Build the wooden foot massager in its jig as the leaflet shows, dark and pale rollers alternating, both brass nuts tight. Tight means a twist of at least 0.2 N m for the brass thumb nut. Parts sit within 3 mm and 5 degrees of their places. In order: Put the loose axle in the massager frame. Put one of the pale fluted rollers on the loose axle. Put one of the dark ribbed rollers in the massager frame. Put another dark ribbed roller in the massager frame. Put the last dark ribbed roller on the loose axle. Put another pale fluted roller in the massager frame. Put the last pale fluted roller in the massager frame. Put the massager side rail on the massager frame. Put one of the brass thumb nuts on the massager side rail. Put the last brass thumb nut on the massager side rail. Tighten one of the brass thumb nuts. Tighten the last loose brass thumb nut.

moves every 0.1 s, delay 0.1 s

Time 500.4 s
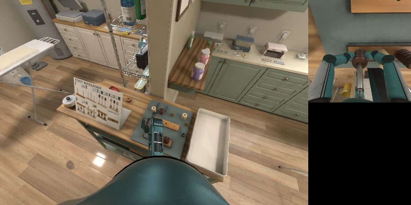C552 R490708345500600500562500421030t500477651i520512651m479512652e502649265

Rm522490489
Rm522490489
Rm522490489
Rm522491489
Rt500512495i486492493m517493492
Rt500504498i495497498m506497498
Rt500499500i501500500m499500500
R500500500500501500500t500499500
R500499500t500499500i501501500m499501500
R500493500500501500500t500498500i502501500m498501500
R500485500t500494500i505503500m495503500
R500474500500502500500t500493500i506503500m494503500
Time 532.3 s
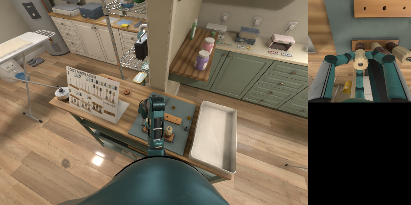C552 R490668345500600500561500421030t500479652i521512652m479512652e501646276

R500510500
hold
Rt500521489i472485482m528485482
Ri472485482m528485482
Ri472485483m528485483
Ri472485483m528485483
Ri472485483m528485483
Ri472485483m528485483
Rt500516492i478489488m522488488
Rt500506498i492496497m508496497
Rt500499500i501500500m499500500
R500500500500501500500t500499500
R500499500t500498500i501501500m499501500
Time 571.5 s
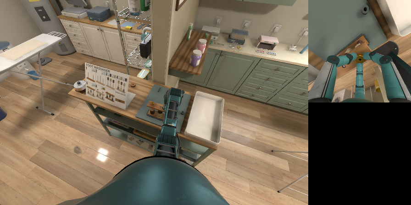C552 R525683380500600501502501400021t500482652i517510652m484509652e512634298

R500495500499497499500t500498500i501501500m499501500
R500485500500494500500t500498500m498501500
R500481500500483500500t500494500i504502500m495503500
R500488500498464500500t500495500
R500497501495449498500i503502500
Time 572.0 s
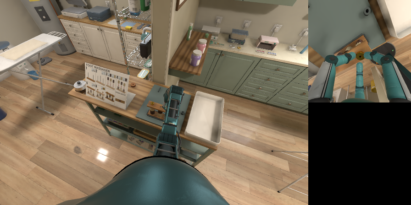C552 R525678380500600500513500401027t500478652i519511652m481511652e513633299

R501500503492443496500
R499500504491442493500t500499500
R498500504493441491500
R498500503495441491500
R499499501498441494500
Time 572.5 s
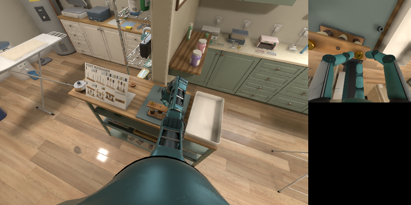C552 R524678381516599494592483465035t500474652i522513652m478513652e516616314

R500499499499442497500
R501500498500442500500
R501500498500442500500
R501499499500442500500
R500500499499442500500
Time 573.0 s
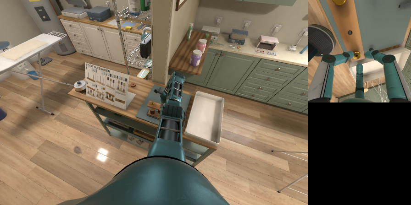C552 R525678381517598513577478560035t500474652i522513652m478513652e516609320

R501499500499442500500
R501499499499442500500
R502499499500442500500
R501500500500441500500
R501501501500441500500
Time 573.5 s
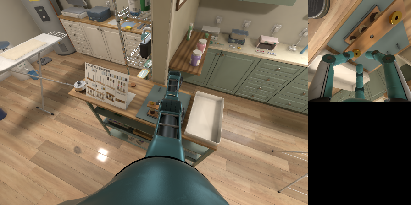C552 R525677381497598521489479597035t500474652i522513652m478513652e514606321

R501500501499441499500
R501500501500442499500
R500500501500442499500
R500500500500442500500
R500500500500441500500
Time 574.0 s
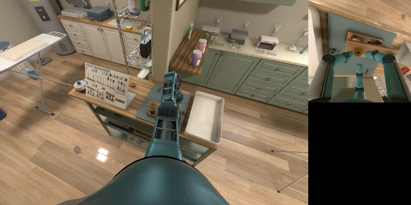C552 R525677381481598509411479540035t500474652i522513652m478513652e512613318

R500500499500441500500
R499500498500442500500
R499500499500442500500
R499505499500452500500
R500512500500473500500
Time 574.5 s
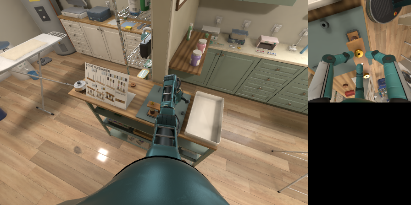C552 R525677381483598488419479445035t500474652i522513652m478513652e511620312

R500516499
hold
hold
R500500500
hold
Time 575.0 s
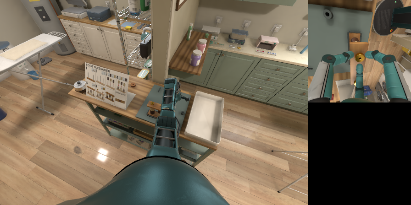C552 R525682380484598485428478434035t500474652i522513652m478513652e511621312

Rt500505500i496498500m504498500
hold
Ri496498500m504498500
Rt500505500i496498500m504497500
Ri496498500m504498500
R500500500t500505500i501500500m504497500
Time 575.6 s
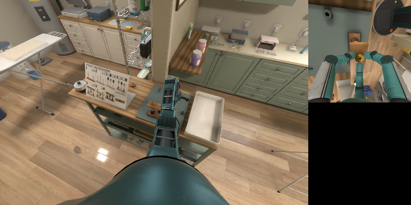C552 R525682380484598485428478434024t500480652i518511653m483510653e511621312

R500501500500512500500t500499500i501500500m502499500
R500501499500535500500t500508496i489494494m510494494
R500501498500554500500t500515492i479488488m519489488
R501500497500562500500t500519490i476486486m521488486
R500500497500563500500t500520489i476486485m522487485
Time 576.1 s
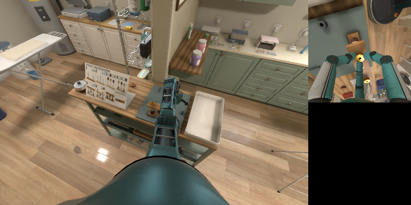C552 R525682380479598495404478480019t500482652i516509651m486508651e511618314

R499501497500563500500t500521489i480488488m518490489
R498502498499563500500i478487486m520489487
R497502498499563500500i477487485m520488486
R497502499499563500500t500521489i476486484m521488485
R496503499499563500500t500522488i476486483m522487484
